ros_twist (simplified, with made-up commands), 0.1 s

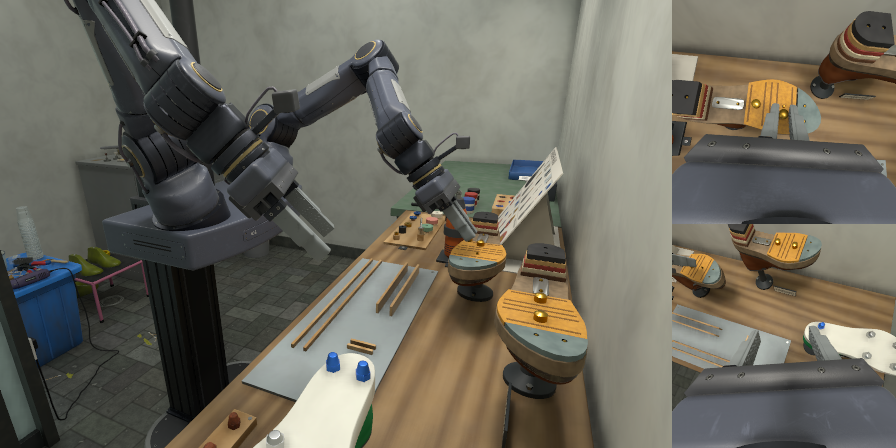R 504 -367 1067, 62 26 -74, 38 -93 0, 70. L 643 -33 979, 63 0 -78, 0 -100 0, 14. Base. Camera 728 -788 1249, -41 85 -33, 90 43 -2

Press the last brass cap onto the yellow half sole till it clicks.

right_twist: {linear: {x: 0.000, y: 0.000, z: 0.000}, angular: {x: 0.00, y: 0.00, z: 0.00}}
right_gripper: {position: 0.070}
left_twist: {linear: {x: 0.065, y: 0.004, z: -0.022}, angular: {x: 0.00, y: 0.00, z: 0.00}}
left_gripper: {position: 0.000}
cmd_vel: {linear: {x: 0.000, y: 0.000}, angular: {z: 0.00}}
